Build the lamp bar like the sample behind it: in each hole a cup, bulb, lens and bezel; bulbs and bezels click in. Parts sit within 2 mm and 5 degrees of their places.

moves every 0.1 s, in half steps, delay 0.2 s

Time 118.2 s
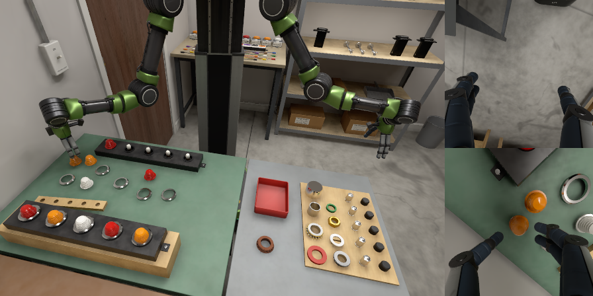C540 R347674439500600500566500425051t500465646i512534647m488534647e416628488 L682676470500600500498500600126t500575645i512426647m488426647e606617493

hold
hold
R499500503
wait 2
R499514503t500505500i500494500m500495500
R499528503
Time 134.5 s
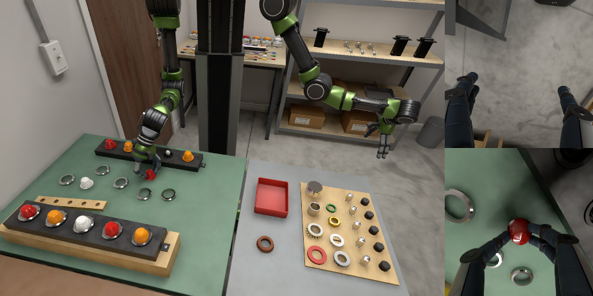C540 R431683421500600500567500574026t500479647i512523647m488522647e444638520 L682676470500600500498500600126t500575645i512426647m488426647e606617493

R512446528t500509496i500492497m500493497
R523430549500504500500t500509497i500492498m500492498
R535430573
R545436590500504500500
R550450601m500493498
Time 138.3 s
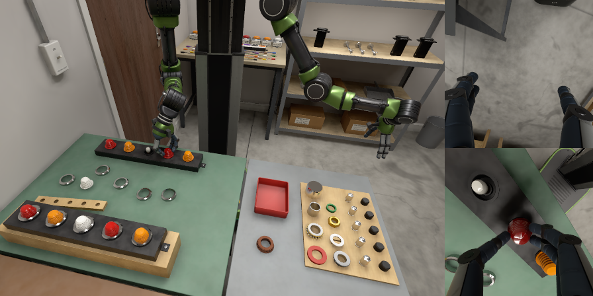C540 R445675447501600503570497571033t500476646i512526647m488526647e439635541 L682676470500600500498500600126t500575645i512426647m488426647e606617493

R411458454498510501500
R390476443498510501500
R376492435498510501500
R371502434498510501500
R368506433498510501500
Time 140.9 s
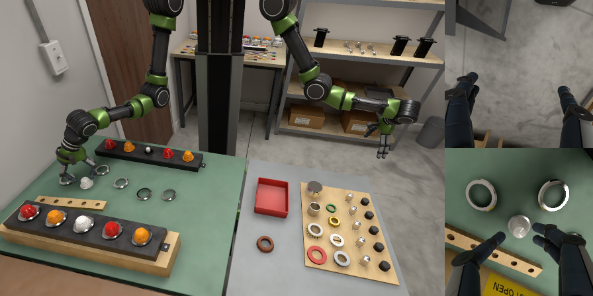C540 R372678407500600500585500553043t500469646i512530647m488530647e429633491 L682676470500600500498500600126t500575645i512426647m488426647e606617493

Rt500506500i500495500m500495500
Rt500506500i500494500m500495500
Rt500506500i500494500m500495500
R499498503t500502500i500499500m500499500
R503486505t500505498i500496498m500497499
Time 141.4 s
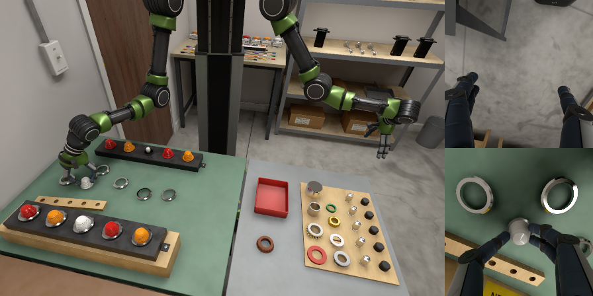C540 R372683407500600500585500553028t500478646i512523647m488523647e429633492 L682676470500600500498500600126t500575645i512426647m488426647e606617493

R513472513t500508496i500494497m500495498
R532458530t500510496i500492497m500493498
R554450551t500509497
R575450569500498500500
R587456581
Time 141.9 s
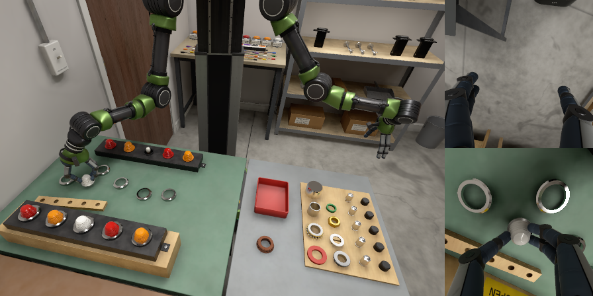C540 R374679409500600500585500553026t500480645i512522646m488522647e430634494 L682676470500600500498500600126t500575645i512426647m488426647e606617493

R594462586
R595468587
R596472589
R596474589
R598478588
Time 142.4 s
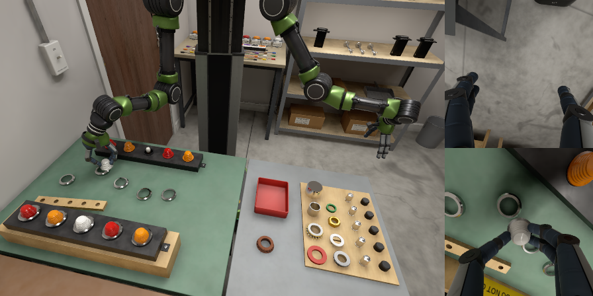C540 R393670426500600499584501554025t500480645i512522646m488522647e442638514 L682676470500600500498500600126t500575645i512426647m488426647e606617493

R598480588
R596486589
R591490585502498499500
R578498574
R560504557
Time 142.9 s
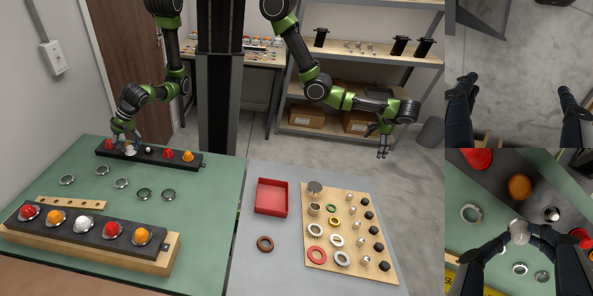C540 R413666443500600500584501554025t500480645i512522646m488522647e448636535 L682676470500600500498500600126t500575645i512426647m488426647e606617493

R536510536
R519510519
R505508509
hold
hold
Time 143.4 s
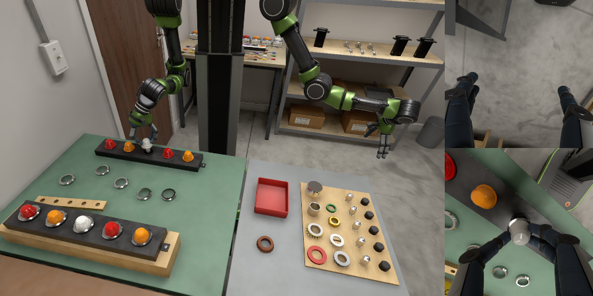C540 R423667452500600500584500554025t500480645i512522646m488522647e447634544 L682676470500600500498500600126t500575645i512426647m488426647e606617493

hold
R496512500500500496500
R495524499499500494500
R495532499
R496534500
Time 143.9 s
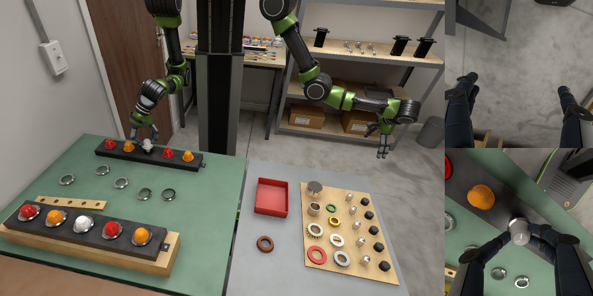C540 R423669452501600500584499554025t500480645i512522646m488522647e447634545 L682676470500600500498500600126t500575645i512426647m488426647e606617493

R497530502
R498524501
R499520503
R498516501
hold
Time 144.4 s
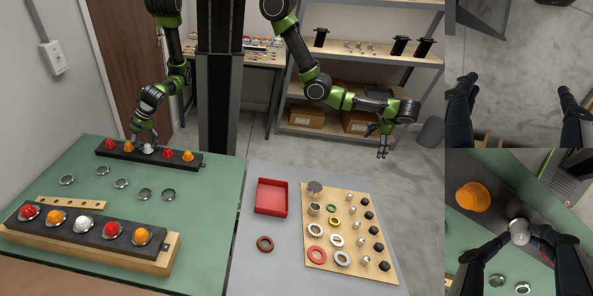C540 R423675452503600500584498554025t500480645i512522646m488522647e448633546 L682676470500600500498500600126t500575645i512426647m488426647e606617493

Rt500508498m500492497
hold
hold
Rt500506498i500494499m500495499
R499500503500498500500t500502500i500498500m500498500
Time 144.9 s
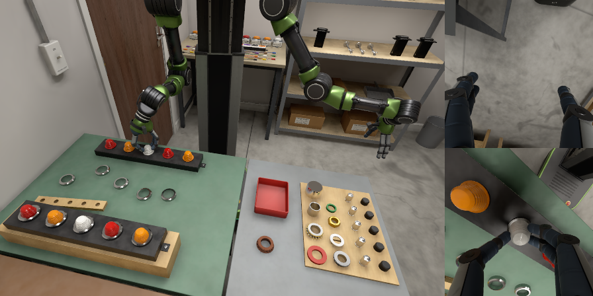C540 R423676452502600500584498554025t500479645i512522646m488521646e448633546 L682676470500600500498500600126t500575645i512426647m488426647e606617493

Rt500499500i500501500m500501500
R498498501t500498500i500502500m500502500
R498484501500502500500t500497500i500503500m500503500
R496466500500506500500t500496500i500504500m500504500
R479448492500510500500t500487500i500512500m500512500
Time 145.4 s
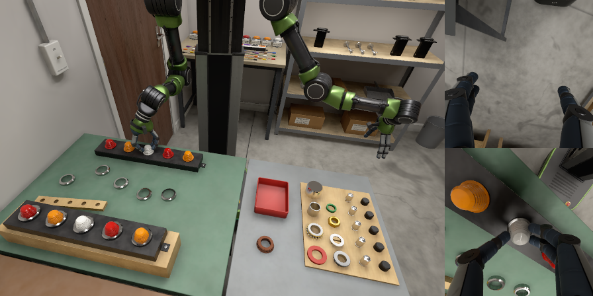C540 R423676452502600500584498555030t500477646i512524647m488524647e448633546 L682676470500600500498500600126t500575645i512426647m488426647e606617493

R457442479500512500500t500480500i500519500m500519500
R428458462500516500500t500482500m500517500
R406482449501518502500
R392506442501520502500
R385520439501520502500
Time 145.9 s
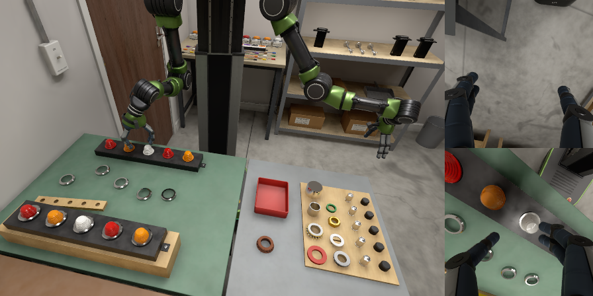C540 R416667448502600500587498548068t500457646i512542647m488542647e448635539 L682676470500600500498500600126t500575645i512426647m488426647e606617493

R384528440499520503500i500501500
R385534441499520503500
R390540443499518503500
R397546446499518503500
R417548457499516503500
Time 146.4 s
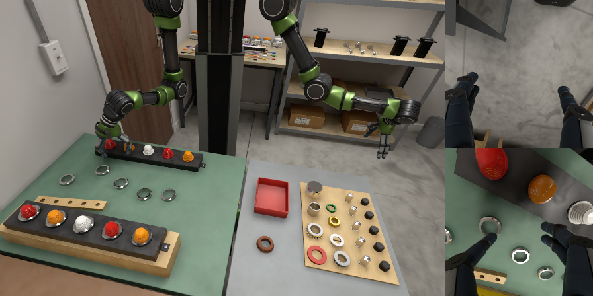C540 R391673434502600500594498535073t500454646i512544647m488545647e443638516 L682676470500600500498500600126t500575645i512426647m488426647e606617493

R439548469499516503500
R464536482
R481524493
hold
hold
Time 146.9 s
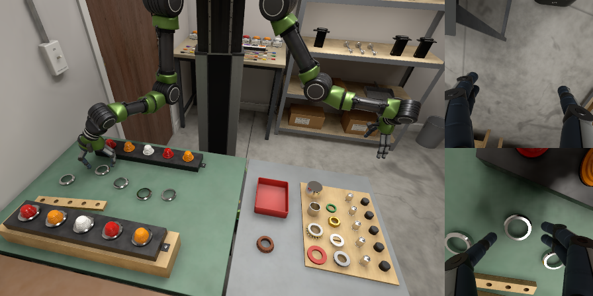C540 R379681428501600500597499526073t500454646i512544647m488545647e438637507 L682676470500600500498500600126t500575645i512426647m488426647e606617493

hold
hold
R499510503t500504500i500495500m500495500
R499520503
R499526503t500504500i500495500m500495500
R498524501t500505500i500495500m500495500
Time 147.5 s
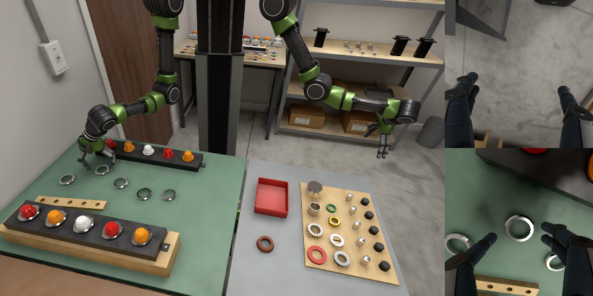C540 R379682428500600500597500526072t500455646i512544647m488544647e438637507 L682676470500600500498500600126t500575645i512426647m488426647e606617493

R498520501t500505500i500495500m500495500
Rt500505500i500495500m500495500
R499508503t500505500i500495500m500495500
Rt500505500i500495500m500495500
Rt500505500i500495500m500495500
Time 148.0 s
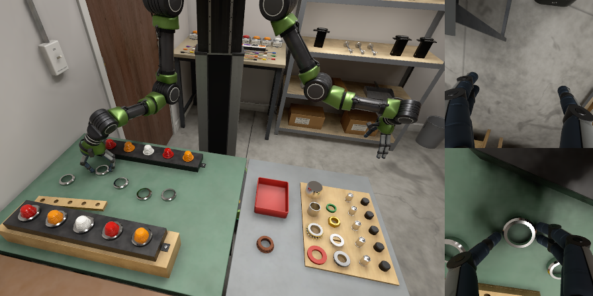C540 R379687428500600500597500526055t500463646i512535647m488535647e438637508 L682676470500600500498500600126t500575645i512426647m488426647e606617493

Rt500500499i500499500m500499500
Rt500509498i500494499m500494499
R498498501t500518495i500487497m500487497
R498482504t500525492i500482495m500482495
R497460511500502500500t500523493i500482495m500482495
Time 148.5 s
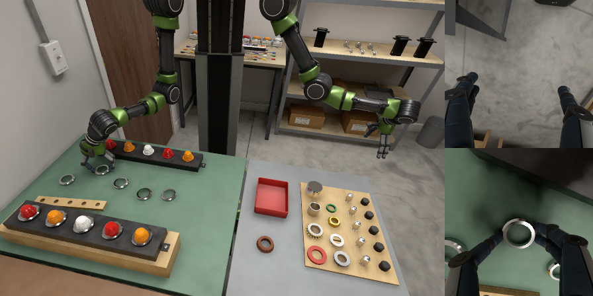C540 R379687428500600500597500526049t500467645i512533647m488533647e438637508 L682676470500600500498500600126t500575645i512426647m488426647e606617493

R496434533i500481495m500481495
R496418559500504500500
R495414587
R493420607500504500500
R492434622
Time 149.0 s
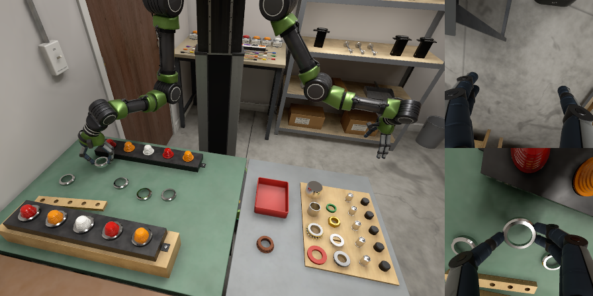C540 R379675435500600500597500524047t500468644i512532646m488532646e440637512 L682676470500600500498500600126t500575645i512426647m488426647e606617493

R491452625502504499500
R494480609
R495506585502504499500
R496518551
R497516525
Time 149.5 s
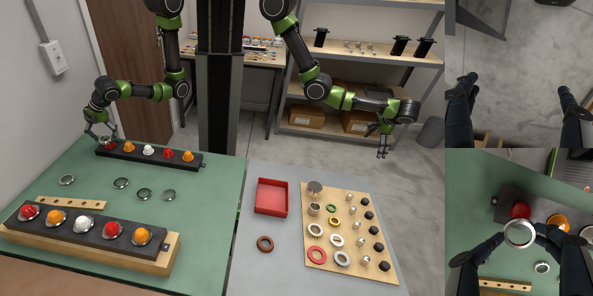C540 R378666457500600500598500522047t500468644i512532646m488532646e448637523 L682676470500600500498500600126t500575645i512426647m488426647e606617493

R496510509
R498506504
hold
hold
hold
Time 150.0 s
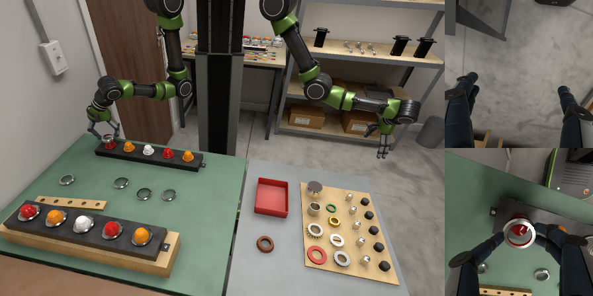C540 R378669460500600500598500521047t500468644i512532646m488532646e450637525 L682676470500600500498500600126t500575645i512426647m488426647e606617493

R498514501
R497528502501500497500
R497542502
R497546502
R498540501499500498500
R498534501
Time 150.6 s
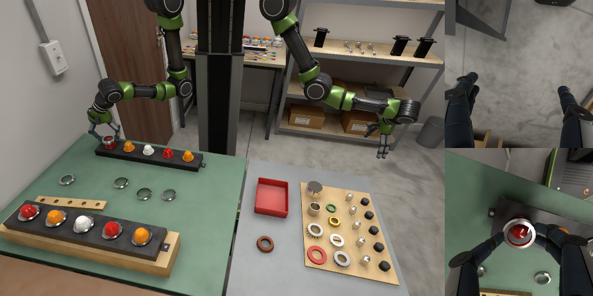C540 R378673460501600501598498521047t500468644i512532646m488532646e451637525 L682676470500600500498500600126t500575645i512426647m488426647e606617493

R498528501
R499530503
R499534503
R499536503
R499536503
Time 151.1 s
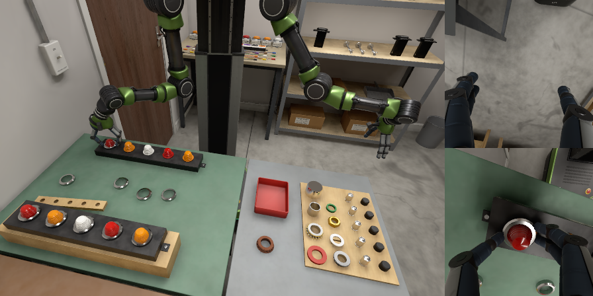C540 R378679460502600500598498521047t500468644i512533646m488533646e452637526 L682676470500600500498500600126t500575645i512426647m488426647e606617493

hold
R498522501
R498510501
R499500503
R499494503
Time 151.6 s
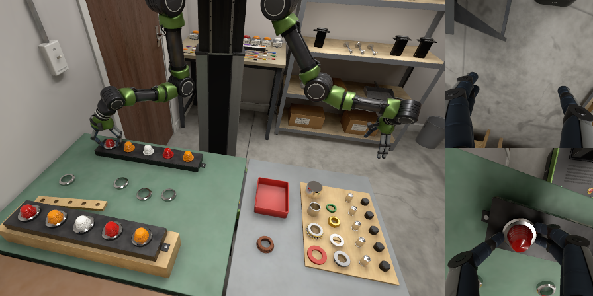C540 R378680460501600500598499521048t500468644i512533645m488533646e451637526 L682677471500600500498500600126t500575645i512426647m488426647e606617493

R501492502
hold
hold
hold
R498498501t500517496i500486497m500486497
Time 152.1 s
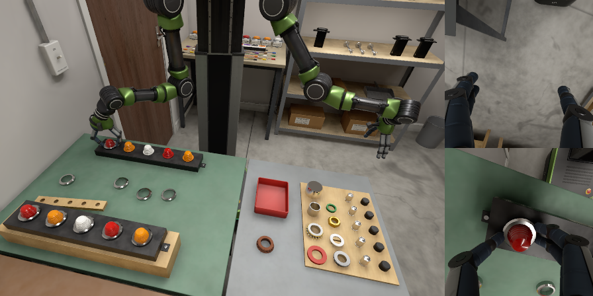C540 R378679460502600500598498521047t500468644i512532646m488532646e452637526 L682676470500600500498500600126t500575645i512426647m488426647e606617493

R498500501500498500500t500506499i500496499m500496499
Rt500499500i500501500m500501500
R498496501t500498500i500502500m500502500
R498480501t500497500i500503500m500503500
R496460498t500497500i500504500m500504500
R487440482t500490500i500510500m500510500
R473434460t500490501
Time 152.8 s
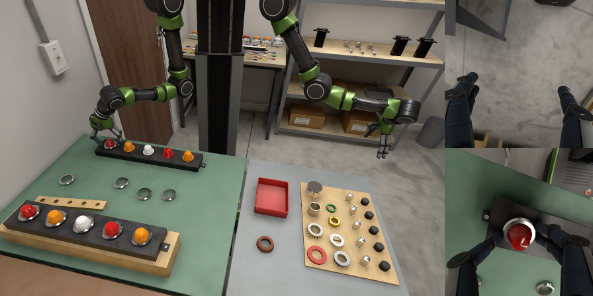C540 R378678460502600500597498522054t500465644i512535646m488535646e451637526 L682676470500600500498500600126t500575645i512426647m488426647e606617493

R455450429
R439476404500498500500
R430502388
R428518382t500499500
R428528382499500503500
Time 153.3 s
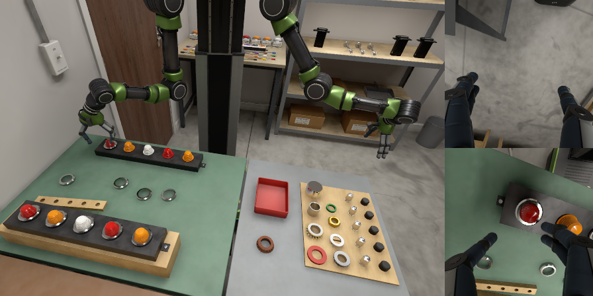C540 R371668449502600501597498523073t500455645i512544646m488544646e439637512 L682676470500600500498500600126t500575645i512426647m488426647e606617493

R428532382
R430538386
R433542391
R444544408
R456542428
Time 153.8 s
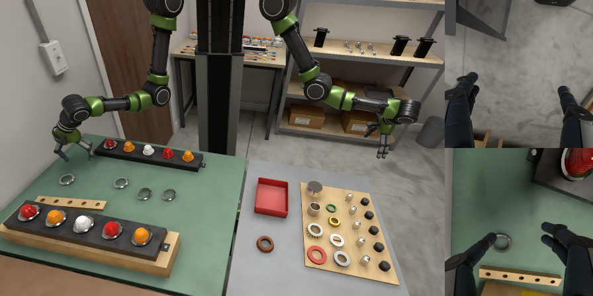C540 R356674425501600501597499523073t500454645i512545646m488544646e424632493 L682676470500600500498500600126t500575645i512426647m488426647e606617493

R472534458
R486522481
hold
hold
R498500501498500501500
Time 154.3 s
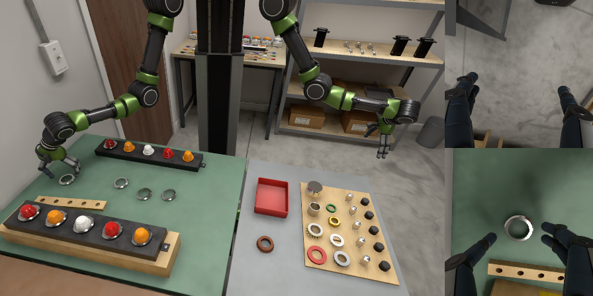C540 R349681413501600501597499523073t500454645i512545646m488544646e419628485 L682676470500600500498500600126t500575645i512426647m488426647e606617493

hold
hold
hold
R499508503t500505500i500494500m500495500
R499518503
R499524503t500505500m500495500
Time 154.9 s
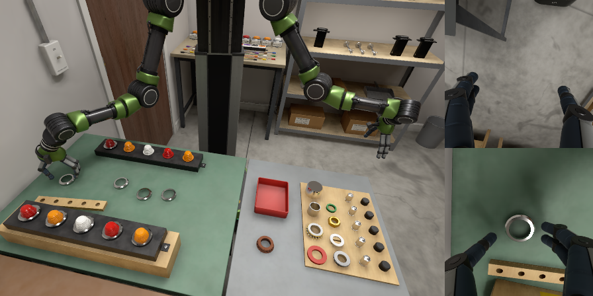C540 R349682413500600500597500523073t500454645i512544646m488544646e419628485 L682676470500600500498500600126t500575645i512426647m488426647e606617493

R499524503t500505500i500495500m500495500
R499520503t500505500i500495500m500495500
Rt500505500i500495500m500495500
R501508502t500505500i500495500m500495500
Rt500505500i500495500m500495500
